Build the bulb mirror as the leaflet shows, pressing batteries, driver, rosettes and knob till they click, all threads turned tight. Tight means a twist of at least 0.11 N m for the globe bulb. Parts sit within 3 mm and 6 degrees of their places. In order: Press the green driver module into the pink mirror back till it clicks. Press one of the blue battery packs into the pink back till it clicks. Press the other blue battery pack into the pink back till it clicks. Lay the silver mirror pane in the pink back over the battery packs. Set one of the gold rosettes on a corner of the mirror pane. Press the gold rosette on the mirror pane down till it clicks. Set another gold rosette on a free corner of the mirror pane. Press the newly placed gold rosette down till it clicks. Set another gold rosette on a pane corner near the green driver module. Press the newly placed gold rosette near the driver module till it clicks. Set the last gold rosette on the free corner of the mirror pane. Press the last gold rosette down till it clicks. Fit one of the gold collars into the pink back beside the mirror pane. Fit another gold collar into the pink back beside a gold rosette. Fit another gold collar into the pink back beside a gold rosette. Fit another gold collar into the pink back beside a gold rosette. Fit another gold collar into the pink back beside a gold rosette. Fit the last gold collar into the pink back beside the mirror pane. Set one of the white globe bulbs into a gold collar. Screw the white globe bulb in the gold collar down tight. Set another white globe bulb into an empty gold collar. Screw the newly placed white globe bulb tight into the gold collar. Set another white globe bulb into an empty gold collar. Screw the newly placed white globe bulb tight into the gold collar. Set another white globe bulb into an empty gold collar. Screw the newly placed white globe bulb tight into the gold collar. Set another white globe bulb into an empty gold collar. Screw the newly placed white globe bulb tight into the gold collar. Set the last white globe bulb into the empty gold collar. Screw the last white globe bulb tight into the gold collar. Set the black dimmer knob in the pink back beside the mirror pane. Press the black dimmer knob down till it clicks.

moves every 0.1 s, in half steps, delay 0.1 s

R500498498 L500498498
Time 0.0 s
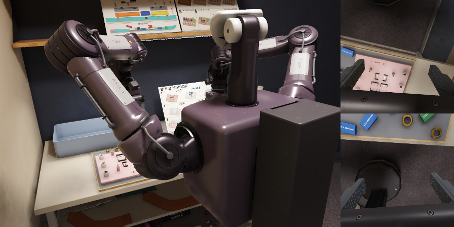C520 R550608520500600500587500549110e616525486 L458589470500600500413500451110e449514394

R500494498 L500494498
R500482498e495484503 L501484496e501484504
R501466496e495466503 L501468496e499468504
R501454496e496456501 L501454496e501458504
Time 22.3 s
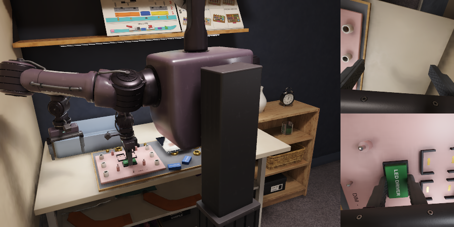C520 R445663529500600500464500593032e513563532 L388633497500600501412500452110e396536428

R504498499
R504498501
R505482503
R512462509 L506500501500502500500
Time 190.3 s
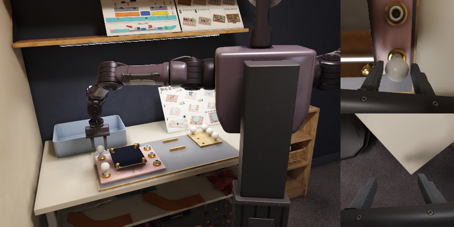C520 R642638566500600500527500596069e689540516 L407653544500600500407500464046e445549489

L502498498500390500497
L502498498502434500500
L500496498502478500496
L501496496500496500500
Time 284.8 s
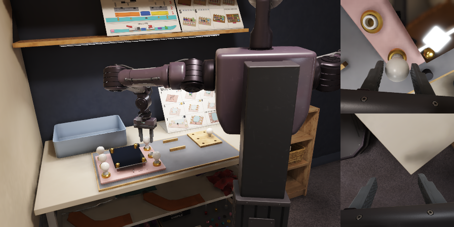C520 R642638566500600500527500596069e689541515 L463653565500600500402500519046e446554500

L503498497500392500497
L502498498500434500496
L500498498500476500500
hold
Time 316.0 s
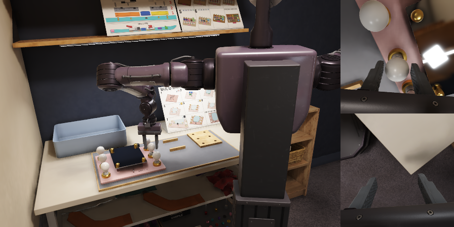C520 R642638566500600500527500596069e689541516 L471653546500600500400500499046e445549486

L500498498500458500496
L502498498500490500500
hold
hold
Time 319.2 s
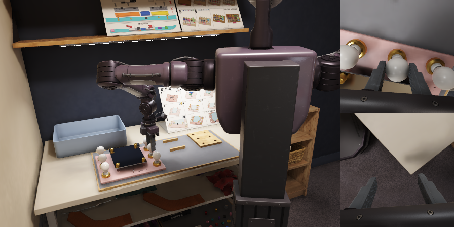C520 R642638566500600500527500596069e689541515 L471654545500600500539500408038e445548487

L502498498500542500500
L502498498500510500500
hold
hold
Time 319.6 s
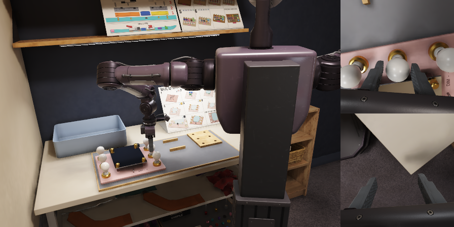C520 R642638566500600500527500596069e689541515 L471654546500600500509500400046e445548487

hold
L501498496500472500500
L500498498502426500500
L500498498502394500500
L500498498500384500500
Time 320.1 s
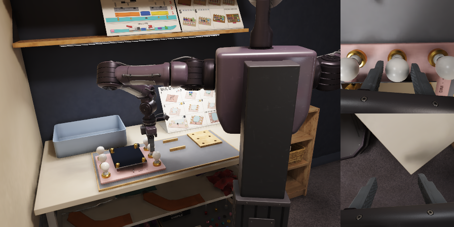C520 R642638566500600500527500596069e689541515 L471654546500600500535500406046e445548486

L502498498500384500500
L502500498500384500500
L500500498500382500500
L500498498500382500500e498506500
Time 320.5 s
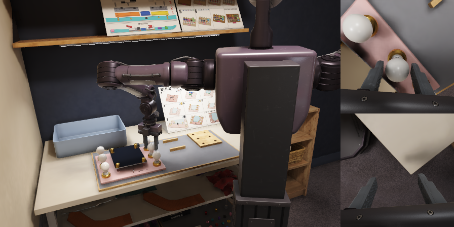C520 R642638566500600500527500596069e689541515 L471654546500600500595500468046e445548487

L502498498502384500500
L503498497502384500500
L501498496500384500500
L500498498500382500500
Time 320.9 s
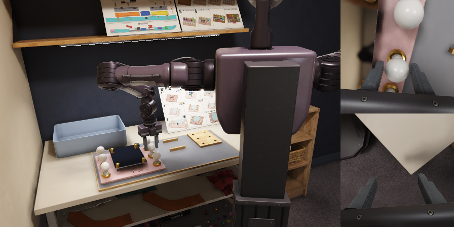C520 R642638566500600500527500596069e689541515 L471654545500600500584500554046e445548486

L502498498500382500500
Re497500505 L502498498500384500500e500508502
L500498498500384500500
L500498500500382500500
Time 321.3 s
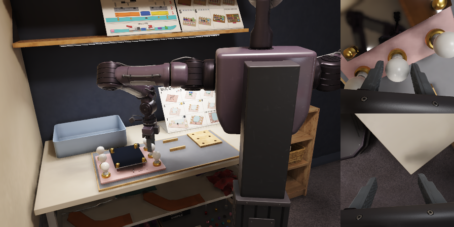C520 R642638566500600500527500596069e689541515 L471654545500600500510500599046e445549486

L501500496500382500500
L502498498500384500500
L502498498500384500500
L502498498500382500500
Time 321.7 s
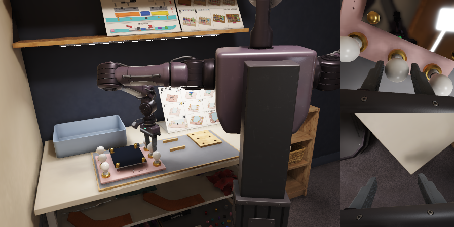C520 R642638566500600500527500596069e689541515 L471654546500600500429500570046e445549486

L500498498502382500500e498506498
Re495494505 L500498498502384500500
L501498496500410500500e500504502
L502498498500458500500
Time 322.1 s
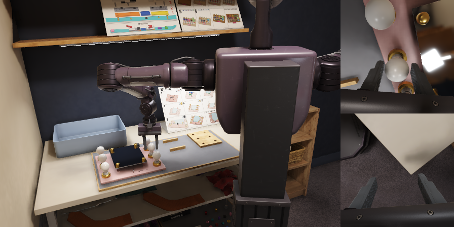C520 R642638566500600500527500596069e689541516 L471654545500600500401500488046e445549486

L502498498500490500500
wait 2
L501498496500500500497
L500498498500500500496
hold
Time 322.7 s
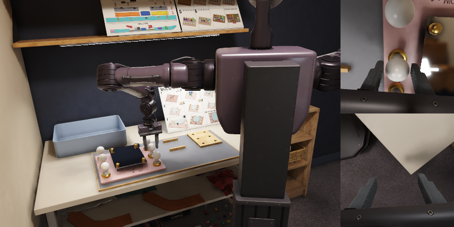C520 R642638566500600500527500596069e689541516 L471654545500600500405500469046e444550486

hold
hold
L501498496500500500497
hold
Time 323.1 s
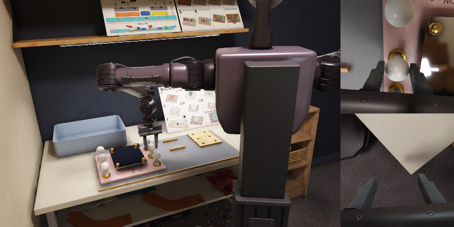C520 R642638566500600500527500596069e689541516 L471654546500600500405500469039e445550486

L501498496500500500497
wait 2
L502498498500528500500
L502500498500574500500
L500500498500606500500
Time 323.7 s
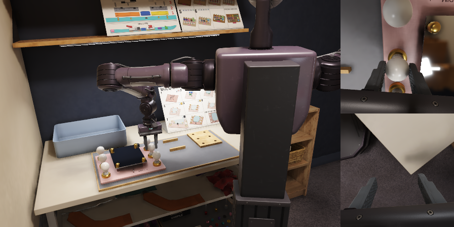C520 R642638566500600500527500596069e689541515 L471654546500600500403500478038e445550486

L500500498500616500500
L500500498500618500500
L500500498500618500500
Re497500505 L500500498500616500500e500506502
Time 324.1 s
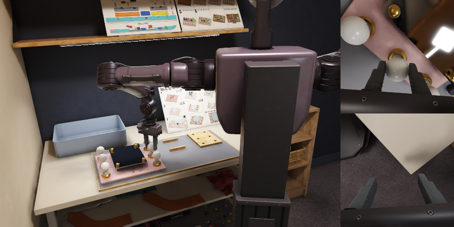C520 R642638566500600500527500596069e689541515 L471654546500600500419500558038e445549486

L500500498500616500500
L500500498500618500500
L500500498500618500500
L500500498500616500500
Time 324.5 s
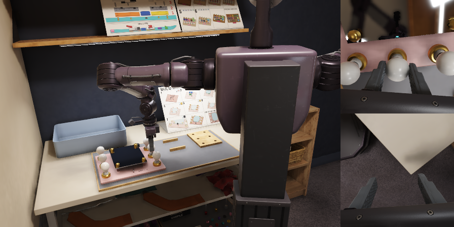C520 R642638566500600500527500596069e689541516 L471654545500600500495500600038e445549486

L500500498500616500500
L500500498500618500500
L500500498500618500500
L500500498502616500500
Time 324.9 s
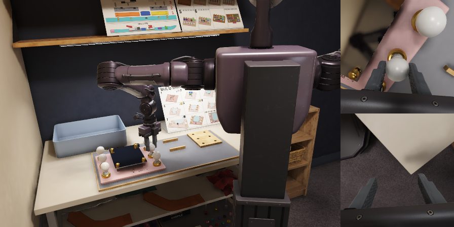C520 R642638566500600500527500596069e689541516 L471654545500600500575500567038e445548486

L500500500502616500500e500504502
L500500500500616502500
L500500500500618500500
L500500500500618500500
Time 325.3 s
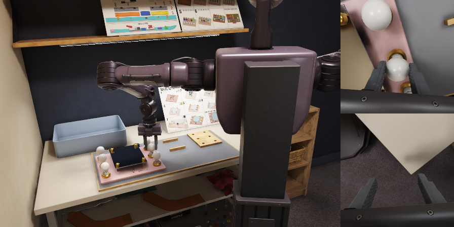C520 R642638565500600500527500596069e689541515 L471654545500600500599500484038e445548487

L502500498502616500500
L502500498502618500500
Re500500502 L502500498500618500500e499506504
L502500498500590500508
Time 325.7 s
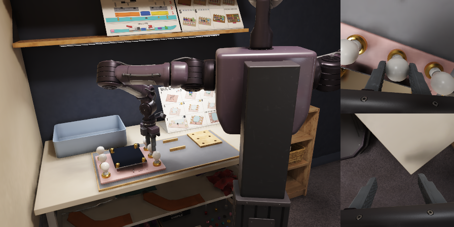C520 R642638566500600500527500596069e689541515 L471654545500600500549500413038e445547487

L502498498500542500500
hold
hold
L502498498502500500500
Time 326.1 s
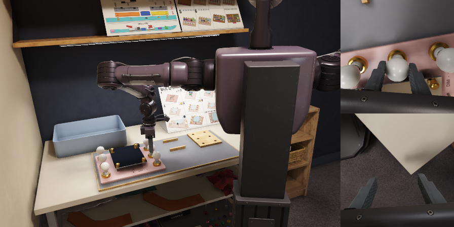C520 R642638566500600500527500596069e689541516 L471654545500600500510500400038e445548487

hold
L501498496500474500500
L500498498500426500500
L500500498500394500500
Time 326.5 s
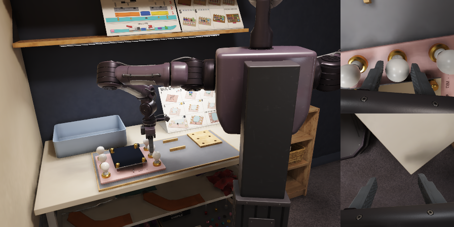C520 R642638566500600500527500596069e689541515 L471654545500600500517500402046e445548486

L502500498500384500500
L502498498500382500500
L500498498500382500500
Re497500505 L501498496500382500500e500508500
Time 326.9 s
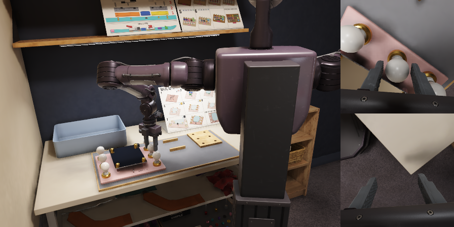C520 R642638566500600500527500596069e689541515 L471655546500600500585500448046e445548487

L500498498500384500500
L500498500502384500500
L501500496500384500500
L502498498500384500500
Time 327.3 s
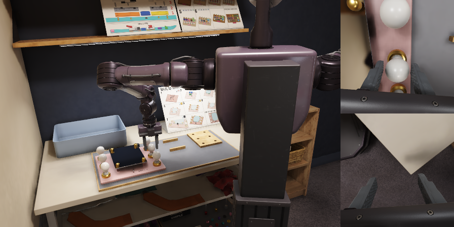C520 R642638566500600500527500596069e689541516 L471655546500600500594500534046e445549486

L502498498500382500500
L501498496500382500500
L501498496500384500500
L502498498500384500500e498506502
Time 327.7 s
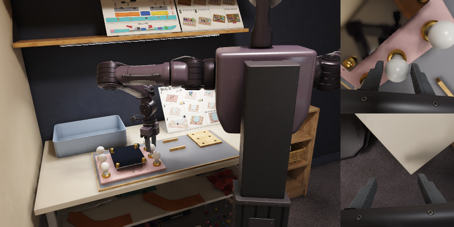C520 R642638566500600500527500596069e689541516 L471655545500600500532500595046e445548486

L502498498500384500500
L500498498500382500500
L500498498500382500500
L502498498500384500500
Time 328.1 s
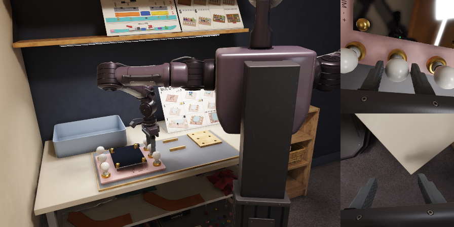C520 R642638566500600500527500596069e689541515 L471655545500600500446500584046e445549486

L502498498500384500500
Re497500505 L500498498500384500500e500508502
L500498498500384500500
L502498498500410500497
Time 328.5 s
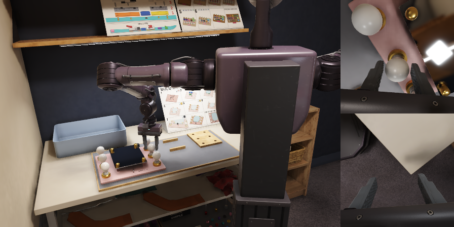C520 R642638566500600500527500596069e689541516 L471655545500600500401500510046e445549486

L501500496500456500496
hold
hold
L502498498500500500497
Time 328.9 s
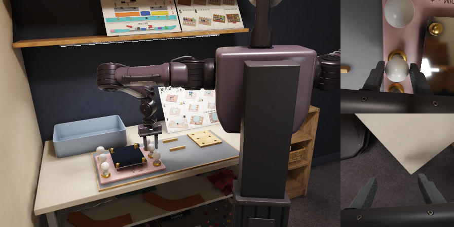C520 R642638566500600500527500596069e689541516 L471655545500600500405500469042e445550486

hold
L500498498500500500497
hold
hold
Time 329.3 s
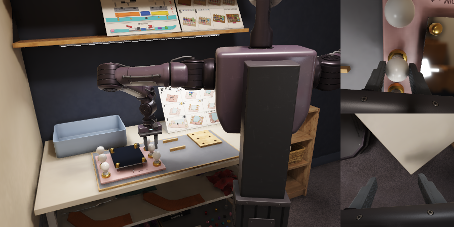C520 R642638566500600500527500596069e689541516 L471655546500600500405500469038e445550486

hold
L500498498500528500500
L500498498500576500500
L500498498502606500500
L500500498502614500500
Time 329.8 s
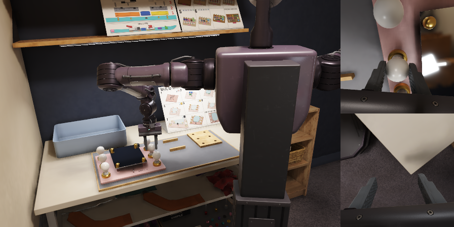C520 R642638566500600500527500596069e689541516 L471655546500600500400500496038e445549486

L500500498500616502500
L500500498500618502500e499504506
L500500498500618500500
L500500498500616500500
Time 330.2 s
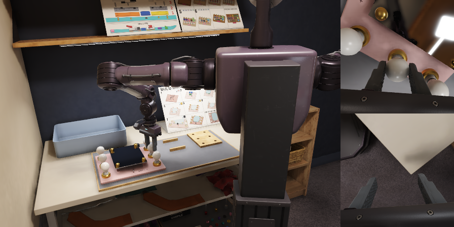C520 R642638566500600500527500596069e689541516 L471655546500600500434500575038e445549486

L500500498500616500500
L500500498500618500500
L500500498502618500500
Re497500505 L500502498502618500500e500506502
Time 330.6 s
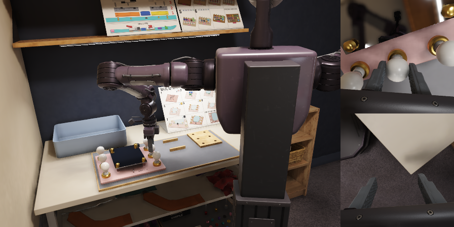C520 R642638566500600500527500596069e689541515 L471655545500600500517500599038e445549487

L500502498500616500500
L500502498500616500500
L500502498500618500500
L500502498500616500500
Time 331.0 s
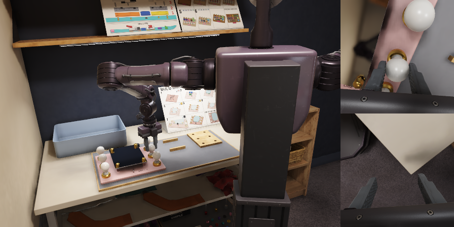C520 R642638566500600500527500596069e689541516 L471655545500600500587500548038e445549487

L500502498502616500500
L500502498502618500500
L500502498500618500500
L500502498500618502500e499506506
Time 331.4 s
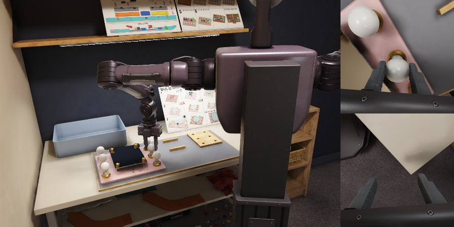C520 R642638566500600500527500596069e689541516 L471655546500600501593500463039e445548487

Re495496505 L500502498500618502500
L500502498500620500500
L500502498500594500508
L500500498500544500508
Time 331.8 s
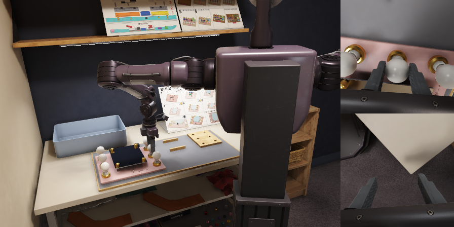C520 R642638566500600500527500596069e689540516 L471656545500600500529500404038e445548488

L502500498500514500500
hold
hold
hold
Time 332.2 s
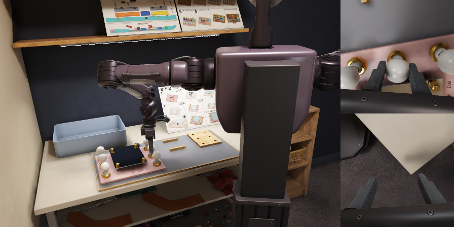C520 R642638566500600500527500596069e689540516 L471656545500600500510500400038e445548488

hold
hold
L502500498500500500510
L502500498500500500508
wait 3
L500498498
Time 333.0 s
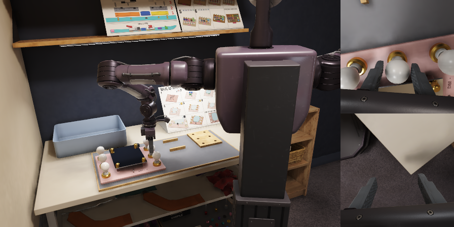C520 R642638566500600500527500596069e689540516 L471656546500600500510500400046e445548488

L500486498e497504493
L500468498e497504487
L500438500
L500406502500496500500
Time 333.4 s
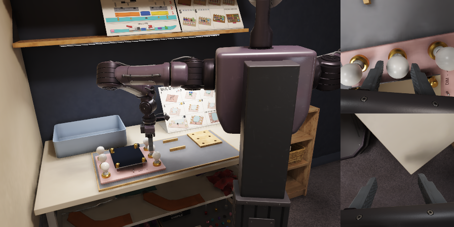C520 R642638566500600500527500596069e689541516 L471651546500600500510500400046e445548486

L482410525500474500497
L459448565500440500500
L443480594500418500500
L436494605500410500500
